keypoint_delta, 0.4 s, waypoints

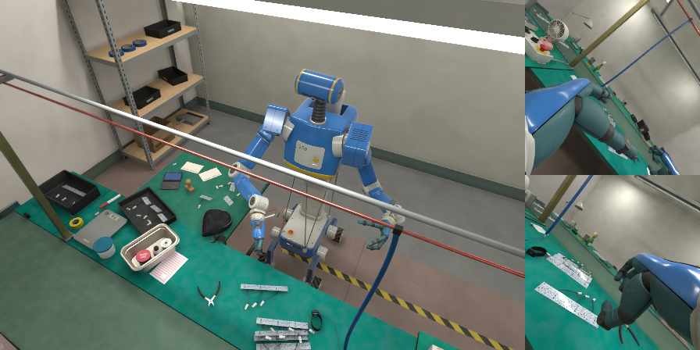R -12 1145 766, 0 85 -53, -10 -53 -84, 29, tips 16 16 107, 16 77 108, 6 44 74. L 434 1056 803, -99 -10 -13, -12 -5 99, 96, tips 15 12 123, 21 -106 124, 4 -106 125. Base. Camera 2045, 0 67 74, 100 0 0

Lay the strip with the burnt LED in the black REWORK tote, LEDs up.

R511604377494517594497552581t500500500i501500500m500500500 L500500500500500500500499500 B500500500
